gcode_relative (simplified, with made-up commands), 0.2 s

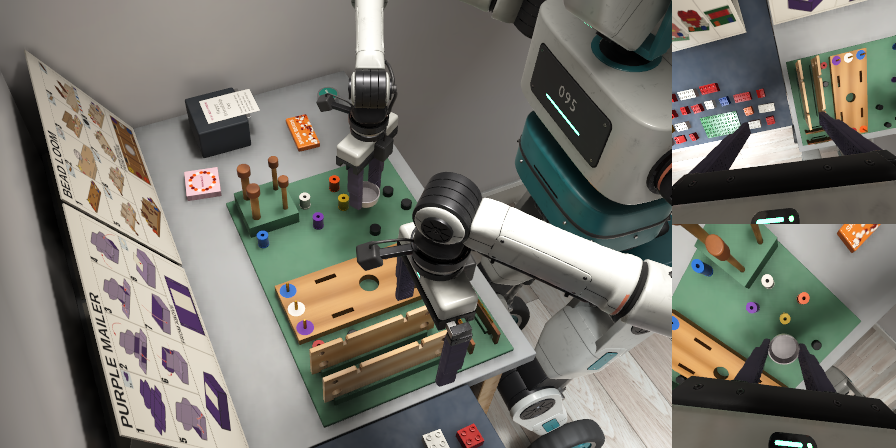R 407 -169 81, 0 -1 -100, -82 -57 1, 52. L 484 251 272, 0 0 -100, 0 -100 0, 128. Base. Camera 758 681 1114, -20 -60 -78, -95 32 0

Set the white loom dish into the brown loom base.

T1 G91 G1 X15.3 Y50.8 Z0.7 A-0.1 B-0.4 C-9.1 S42.2
